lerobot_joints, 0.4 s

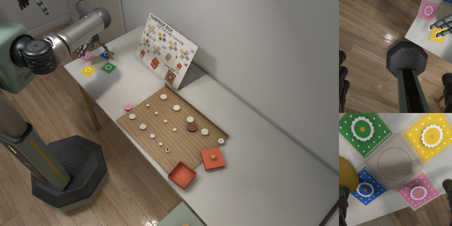R joints 86 12 -107 76 -71 1 19, 559 -48 90, -1 1 -100, -72 69 2, 126, tips 0 -75 145, 23 100 131, 0 74 147, -23 101 131. L joints 131 39 -108 118 -84 32 -104, 449 184 396, 0 0 -100, 0 -100 0, 126, tips 0 76 145, 23 -74 147, 0 -74 147, -23 -74 147. Torso joints 808. Base. Camera -424 -1011 1252, 53 23 -82, 42 -91 1
{"right_j1.pos": 86.2, "right_j2.pos": 11.9, "right_j3.pos": -107.2, "right_j4.pos": 76.1, "right_j5.pos": -71.5, "right_j6.pos": 1.4, "right_j7.pos": 18.8, "right_grip.pos": 100, "right_thumb_x.pos": 0.0, "right_thumb_y.pos": -75.1, "right_thumb_z.pos": 145.1, "right_index_x.pos": 23.0, "right_index_y.pos": 100.1, "right_index_z.pos": 131.5, "right_middle_x.pos": 0.0, "right_middle_y.pos": 73.5, "right_middle_z.pos": 146.8, "right_ring_x.pos": -23.0, "right_ring_y.pos": 100.6, "right_ring_z.pos": 131.0, "left_j1.pos": 131.4, "left_j2.pos": 39.2, "left_j3.pos": -108.0, "left_j4.pos": 118.0, "left_j5.pos": -83.6, "left_j6.pos": 32.0, "left_j7.pos": -104.5, "left_grip.pos": 100, "left_thumb_x.pos": 0.0, "left_thumb_y.pos": 75.7, "left_thumb_z.pos": 144.9, "left_index_x.pos": 23.0, "left_index_y.pos": -74.1, "left_index_z.pos": 146.5, "left_middle_x.pos": 0.0, "left_middle_y.pos": -74.1, "left_middle_z.pos": 146.5, "left_ring_x.pos": -23.0, "left_ring_y.pos": -74.1, "left_ring_z.pos": 146.5, "t1.pos": 808.0, "forward.pos": 0.0, "left.pos": 0.0, "turn_left.pos": 0.0}

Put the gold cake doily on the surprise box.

{"right_j1.pos": 86.3, "right_j2.pos": 15.2, "right_j3.pos": -107.1, "right_j4.pos": 79.6, "right_j5.pos": -71.4, "right_j6.pos": 0.5, "right_j7.pos": 18.8, "right_grip.pos": 98, "right_thumb_x.pos": 0.0, "right_thumb_y.pos": -69.5, "right_thumb_z.pos": 145.0, "right_index_x.pos": 23.0, "right_index_y.pos": 102.4, "right_index_z.pos": 129.3, "right_middle_x.pos": 0.0, "right_middle_y.pos": 68.5, "right_middle_z.pos": 146.8, "right_ring_x.pos": -23.0, "right_ring_y.pos": 102.2, "right_ring_z.pos": 129.5, "left_j1.pos": 131.4, "left_j2.pos": 39.1, "left_j3.pos": -107.9, "left_j4.pos": 118.0, "left_j5.pos": -83.6, "left_j6.pos": 32.1, "left_j7.pos": -104.4, "left_grip.pos": 100, "left_thumb_x.pos": 0.0, "left_thumb_y.pos": 75.8, "left_thumb_z.pos": 144.9, "left_index_x.pos": 23.0, "left_index_y.pos": -74.1, "left_index_z.pos": 146.5, "left_middle_x.pos": 0.0, "left_middle_y.pos": -74.1, "left_middle_z.pos": 146.5, "left_ring_x.pos": -23.0, "left_ring_y.pos": -74.1, "left_ring_z.pos": 146.5, "t1.pos": 808.0, "forward.pos": 0.2, "left.pos": 0.0, "turn_left.pos": 0.0}
